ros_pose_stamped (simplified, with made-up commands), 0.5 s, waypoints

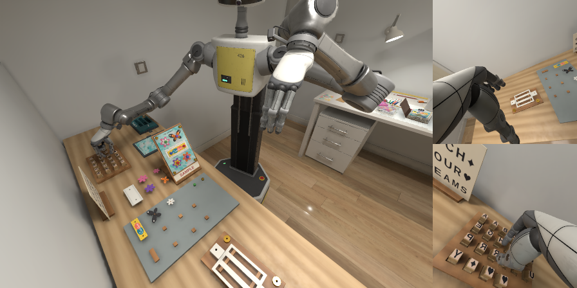R 718 -462 79, -1 0 -100, 95 -30 -1, 10, tips 16 32 134, 17 70 136, 7 48 80, -11 43 71. L 593 357 474, 0 0 -100, -100 0 0, 104, tips 9 10 133, 25 -112 135, 7 -113 135, -11 -113 131. Base. Camera 1015 451 712, -65 -43 -63, -52 85 -4
right_pose: {position: {x: 0.7178, y: -0.4624, z: 0.0785}, orientation: {x: -0.807, y: -0.591, z: 0.004, w: 0.003}}
right_gripper: {position: 0.0100}
right_thumb: {thumb_x: 0.0155, thumb_y: 0.0323, thumb_z: 0.1343}
right_index: {index_x: 0.0165, index_y: 0.0695, index_z: 0.1358}
right_middle: {middle_x: 0.0071, middle_y: 0.0475, middle_z: 0.0803}
right_ring: {ring_x: -0.0111, ring_y: 0.0435, ring_z: 0.0708}
left_pose: {position: {x: 0.5933, y: 0.3568, z: 0.4736}, orientation: {x: 0.707, y: -0.707, z: -0.001, w: 0.001}}
left_gripper: {position: 0.1037}
left_thumb: {thumb_x: 0.0088, thumb_y: 0.0099, thumb_z: 0.1331}
left_index: {index_x: 0.0249, index_y: -0.1125, index_z: 0.1348}
left_middle: {middle_x: 0.0065, middle_y: -0.1126, middle_z: 0.1353}
left_ring: {ring_x: -0.0113, ring_y: -0.1132, ring_z: 0.1313}
base: {forward: 0.0000, left: 0.0000, turn_left: 0.000}

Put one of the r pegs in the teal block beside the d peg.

right_pose: {position: {x: 0.7172, y: -0.4633, z: 0.0577}, orientation: {x: -0.808, y: -0.589, z: 0.003, w: 0.003}}
right_gripper: {position: 0.0104}
right_thumb: {thumb_x: 0.0161, thumb_y: 0.0328, thumb_z: 0.1344}
right_index: {index_x: 0.0164, index_y: 0.0696, index_z: 0.1358}
right_middle: {middle_x: 0.0071, middle_y: 0.0476, middle_z: 0.0804}
right_ring: {ring_x: -0.0111, ring_y: 0.0435, ring_z: 0.0705}
left_pose: {position: {x: 0.5927, y: 0.3565, z: 0.4739}, orientation: {x: 0.707, y: -0.707, z: 0.000, w: 0.001}}
